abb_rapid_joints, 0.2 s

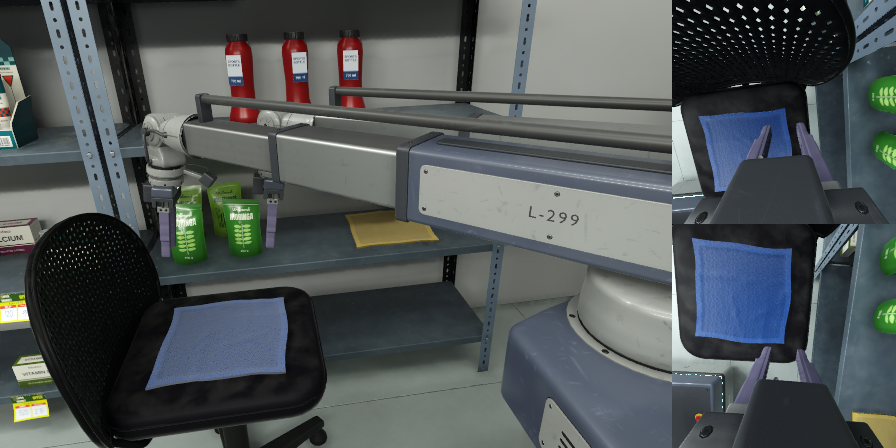R joints -50 235 237 5 -83 -39, 613 533 632, 0 15 -99, 100 -3 0, 36. L joints 43 187 193 -6 -84 45, 618 741 631, 0 14 -99, 100 -3 0, 36. Torso joints 379. Camera -247 513 1028, 91 -13 -40, -15 -99 -3
T_ROB_R: MoveAbsJ [-49.8,234.6,237.4,5.4,-83.3,-38.7], vmax, fine, tool0;
T_ROB_R: g_MoveTo 36.3;
T_ROB_L: MoveAbsJ [43.3,186.5,193.0,-5.9,-84.1,45.1], vmax, fine, tool0;
T_ROB_L: g_MoveTo 36.3;
Set_torso [379.1];

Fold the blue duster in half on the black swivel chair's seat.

Set_torso [351.2];
